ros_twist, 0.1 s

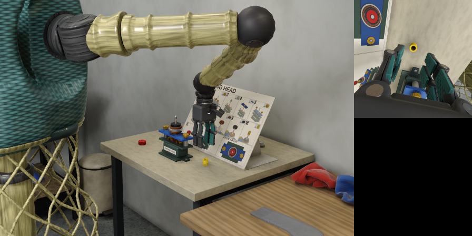R 551 -308 97, 0 0 -100, -99 15 0, 45. Base. Camera -811 -1478 708, 69 67 -28, 70 -72 1

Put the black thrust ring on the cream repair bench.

twist: {linear: {x: -0.010, y: 0.150, z: 0.150}, angular: {x: 0.00, y: 0.00, z: 0.00}}
gripper: {position: 0.053}
cmd_vel: {linear: {x: 0.000, y: 0.000}, angular: {z: 0.00}}
